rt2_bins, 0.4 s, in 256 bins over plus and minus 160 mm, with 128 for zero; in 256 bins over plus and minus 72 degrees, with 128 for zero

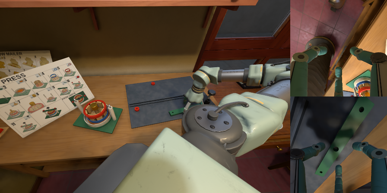R 143 -558 47, 0 0 -100, -84 54 0, 71, tips 0 -43 146, 38 22 147, -38 22 147. L 472 294 218, 0 0 -100, 98 18 0, 60, tips 0 38 147, 33 -19 147, -33 -19 146. Base. Head -49 46. Camera 76 -62 582, 45 -52 -72, -76 -65 0

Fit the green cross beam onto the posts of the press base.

0 128 128 118 128 128 128 187 128 138 128 120 123 128 137 123 128 128 128 128 128 128 128 147 128 128 128 128 128 128 128 128 128 128 128 128 128 128
